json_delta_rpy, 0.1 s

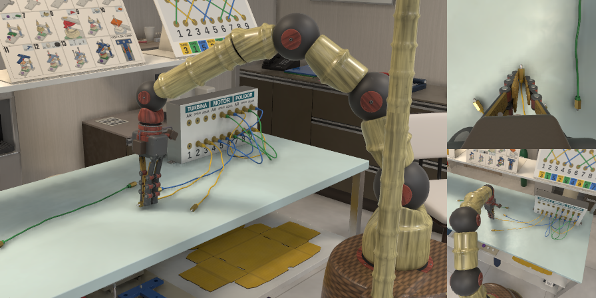R 637 265 848, 0 10 -100, 100 0 0, 13. Base. Camera -499 1280 1467, 62 -73 -30, -76 -65 0

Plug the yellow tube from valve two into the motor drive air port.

{"arm": {"position": {"x": 1.7, "y": -11.9, "z": 8.2}, "rotation": {"roll": 0.2, "pitch": 0.1, "yaw": -2.3}, "grip": 0.00}}
